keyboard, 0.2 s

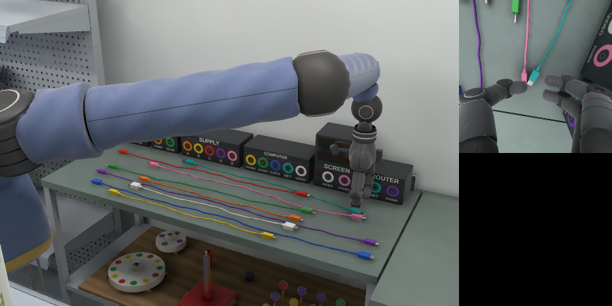R 336 781 1356, 0 100 -2, 36 2 93, 27, tips 0 -26 158, 15 24 160, -15 24 160. Base. Camera 824, -1 42 91, 100 2 0

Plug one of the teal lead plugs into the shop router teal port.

> a1 f3 i1 e8
